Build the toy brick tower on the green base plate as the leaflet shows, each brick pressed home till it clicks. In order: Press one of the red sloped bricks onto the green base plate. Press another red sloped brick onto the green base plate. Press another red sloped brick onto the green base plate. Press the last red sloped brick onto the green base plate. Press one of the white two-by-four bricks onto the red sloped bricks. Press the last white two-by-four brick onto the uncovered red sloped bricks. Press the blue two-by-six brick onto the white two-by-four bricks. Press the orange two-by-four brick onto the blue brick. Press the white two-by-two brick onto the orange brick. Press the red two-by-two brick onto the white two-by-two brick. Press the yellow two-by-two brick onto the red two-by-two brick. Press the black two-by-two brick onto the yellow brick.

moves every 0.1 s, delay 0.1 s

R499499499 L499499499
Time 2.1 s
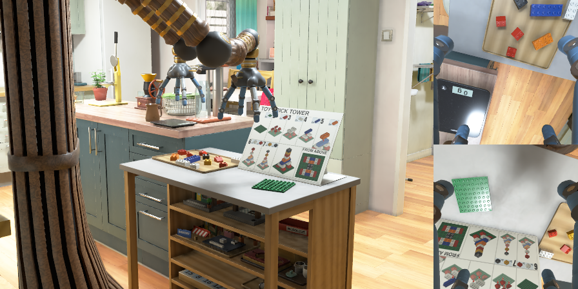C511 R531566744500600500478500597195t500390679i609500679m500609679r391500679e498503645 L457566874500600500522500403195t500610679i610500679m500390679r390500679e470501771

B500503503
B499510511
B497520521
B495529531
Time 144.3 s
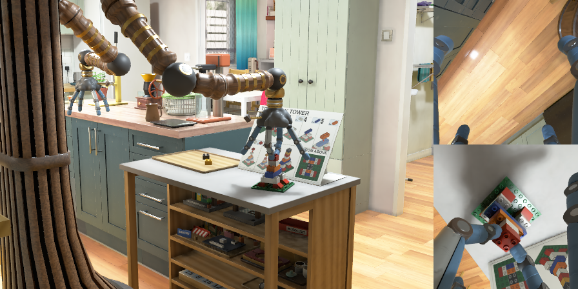C511 R554601724500600500544500590025t500478677i624500674m500522677r373500673e471527662 L330585937500600500564500423195t500610679i610500679m500390679r390500679e388521852

hold
hold
R498503500t500508496i503500498m500486494r499500499
R498497500t500499500i501500500m500499500r499500500e502497498
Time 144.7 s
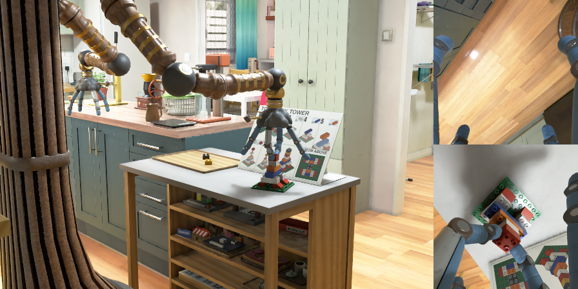C511 R554601724500600500544500590026t500478677i623500675m500523678r375500673e471527662 L330586937500600500564500423195t500610679i610500679m500390679r390500679e388521852

R499497500m500501500
R499498499t500499500r498500499
R498497499t500499499m500502499
Rt500498500m500502500
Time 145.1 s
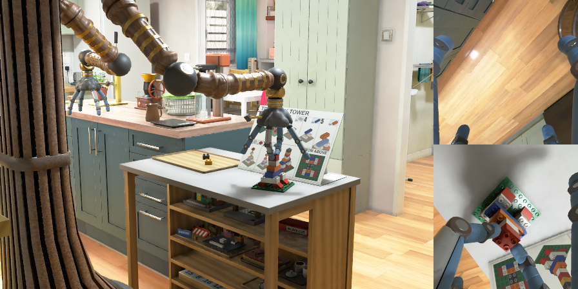C511 R554601724500600500544500590030t500475678i624500674m500525678r373500672e471526661 L330585937500600500564500423195t500610679i610500679m500390679r390500679e388521852

R499497500t500496500i503500498m500504500r497500498
R499495500t500497500m500503500
R499489500t500497501i511500492m500503501r490500493
R497483501t500498501i514500490m500502501r490500493
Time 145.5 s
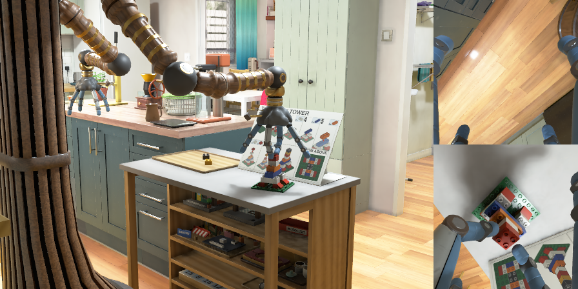C511 R554597724500600500544500590038t500471678i630500670m500529678r367500668e471526660 L330585937500600500564500423195t500610679i610500679m500390679r390500679e388521852

R489476510t500498501i514500490m500502501r487500490
R478472521500499500500i511500491r491500492
R467479533500496500500i507500494r492500493e498504507
R459490542500494500500t500499500i504500496r495500496e497508511
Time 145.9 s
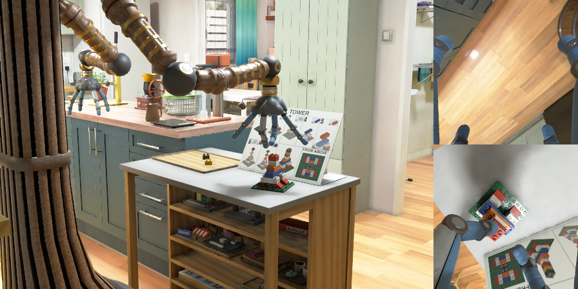C511 R546588732500600500542500591041t500470679i641500662m500530679r359500662e470527661 L330585937500600500564500423195t500610679i610500679m500390679r390500679e388521852

R455496546500492500500e497510516
R455498546500491501500r496500496e498510518
R455499546500491501500i503500497r498500498e499509520
R455500545500491501500e500509522
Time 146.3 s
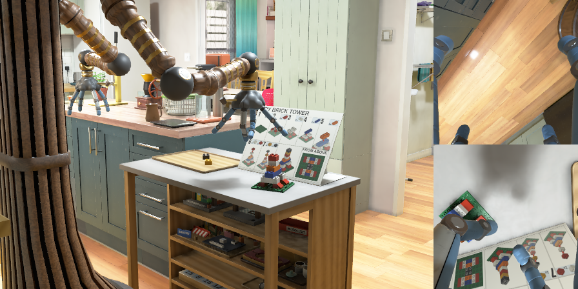C511 R527588753501600500530500595041t500469679i641500662m500530679r355500658e468531667 L330585937500600500564500423195t500610679i610500679m500390679r390500679e388521852

R457500545500491501500e502507524
R457500546501491501500i503500497e504506526
R459500547501491500500i503500497
R460500549500491500500i503500497
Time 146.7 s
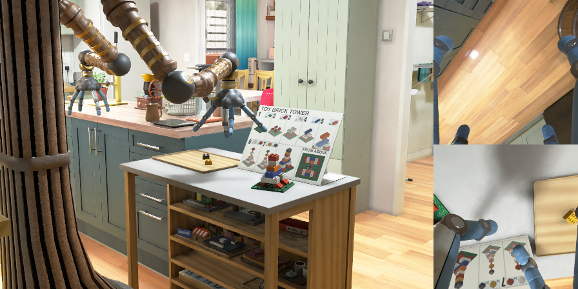C511 R506588776500600500515500599041t500469679i639500664m500530679r354500658e469535678 L330585937500600500564500423195t500610679i610500679m500390679r390500679e388521852

R464499551500492500500i503500497
R468500553501494500500
R475503555501496501500i505500496e512495546
R482510555e512492548
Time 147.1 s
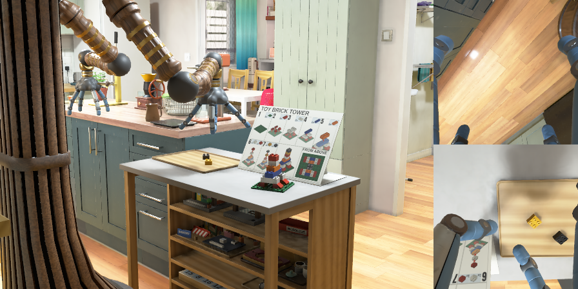C511 R494589800500600499507501600041t500469679i638500664m500530679r354500658e473534697 L330585938500600500564500423195t500610679i610500679m500390679r390500679e388521852

R489526546e504496540
R493543533i505500496e496502529
R497551519i505500496e491506518
R499550508e489507510
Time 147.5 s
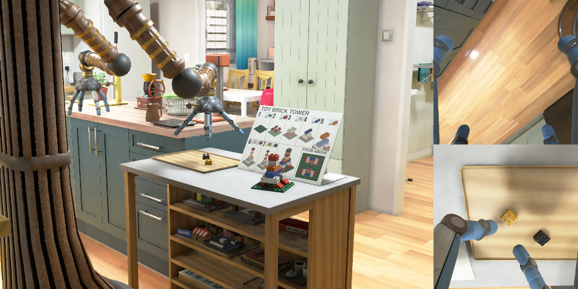C511 R491605813499600498507502600042t500469679i643500660m500530679r354500658e473534711 L330586938500600500564500423195t500610679i610500679m500390679r390500679e388521852

R500537501
R502522498
R502511497
hold
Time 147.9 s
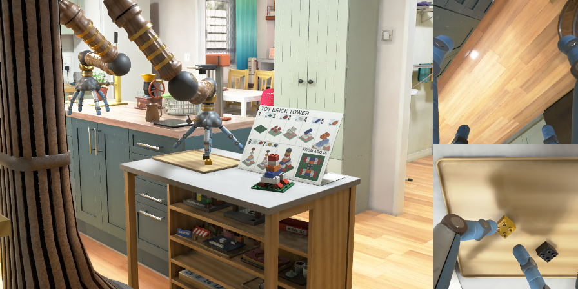C511 R491616814499600499507501600042t500469679i646500658m500530679r354500658e470536712 L330586938500600500564500423195t500610679i610500679m500390679r390500679e388521852

hold
hold
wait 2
R500499498
R501499497
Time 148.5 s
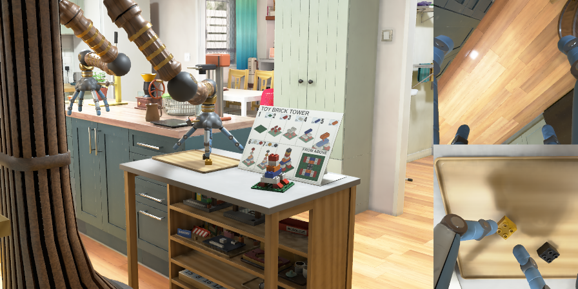C511 R491617814500600500508500600042t500469679i646500657m500530679r354500658e470536712 L330586938500600500564500423195t500610679i610500679m500390679r390500679e388521852

hold
hold
hold
R500505500500498499500
R500511500500497499500
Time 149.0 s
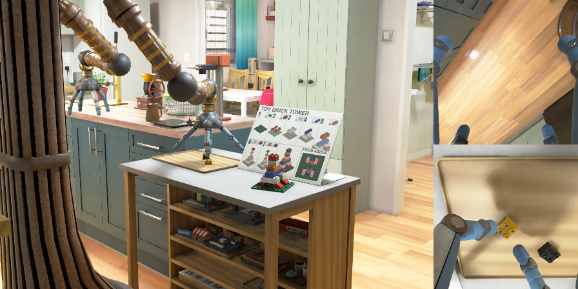C511 R492617814500600500506500600042t500469679i646500657m500530679r354500658e470536712 L330586938500600500564500423195t500610679i610500679m500390679r390500679e388521852

R500515500500498500500
R500516499
R500512498
R500508499
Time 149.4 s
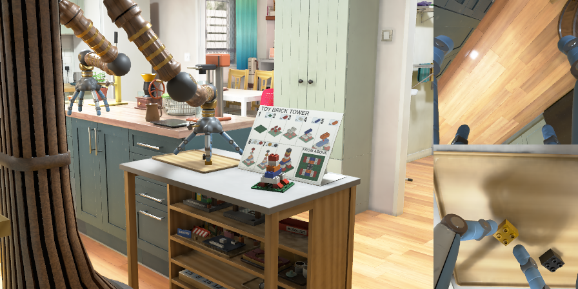C511 R492624814500600499505501600042t500469679i646500657m500530679r354500658e468537713 L330586938500600500564500423195t500610679i610500679m500390679r390500679e388521852

R500504499
hold
hold
Rt500502500m500498500
Rt500508500m500492500
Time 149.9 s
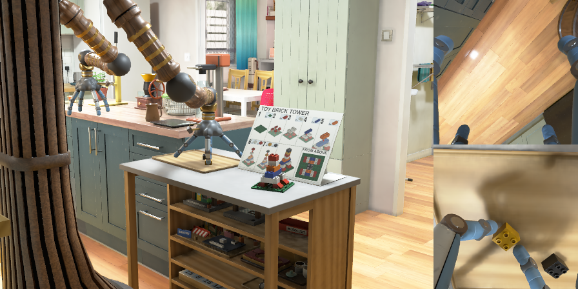C511 R492625814500600500505500600040t500470679i646500657m500530679r354500658e468537714 L330586938500600500564500423195t500610679i610500679m500390679r390500679e388521852

Rt500502500m500498499
Rt500507497i496500503m500489495r504500503
Rt500503500i499500500m500497500r500500499
Ri501500499r499500499
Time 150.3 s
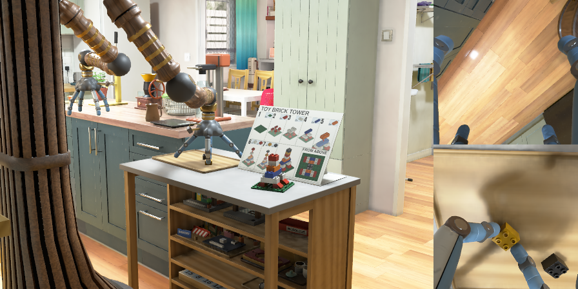C511 R492625814500600500505500600029t500475678i643500659m500524678r356500659e468537714 L330586938500600500564500423195t500610679i610500679m500390679r390500679e388521852

Rt500502499i501500499m500497499r499500499
Rt500509494i496500503m500485491r503500503
Rt500516489i492500506m500476484r508500506
Rt500516491i492500506m500478486r508500506
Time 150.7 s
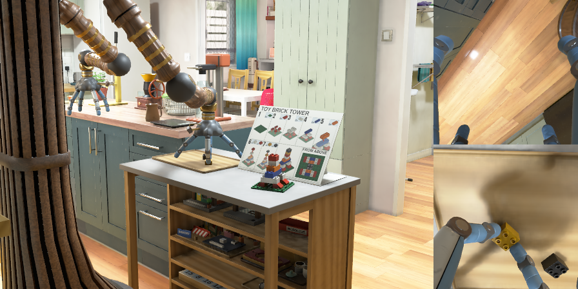C511 R492625814500600500505500600026t500476677i641500661m500522676r358500660e468537714 L330586938500600500564500423195t500610679i610500679m500390679r390500679e388521852

Rt500517491i492500506m500478487r508500506
Ri492500505r508500506
Ri492500505r508500505
Ri492500505r508500505
